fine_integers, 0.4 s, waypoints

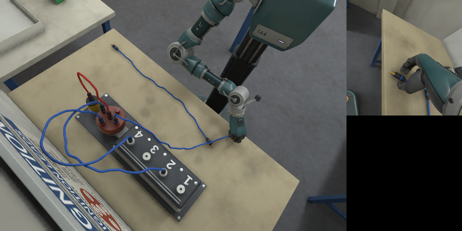R 321 110 29, -1 1 -100, 72 69 0, 29, tips 15 25 125, 24 68 125, 6 69 125, -10 40 66, -22 39 59. Base. Camera 806 -97 930, -42 -10 -90, -45 88 12
32083,11039,2857,-12264,-28806,-136,2881,1520,2485,12473,2361,6833,12520,622,6900,12539,-1011,4004,6599,-2158,3872,5917,0,0,0

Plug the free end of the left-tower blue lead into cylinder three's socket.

32046,11039,1003,-12259,-28811,-144,2878,1503,2444,12473,2364,6826,12522,625,6892,12542,-1014,4004,6600,-2127,3869,5901,-1,0,0
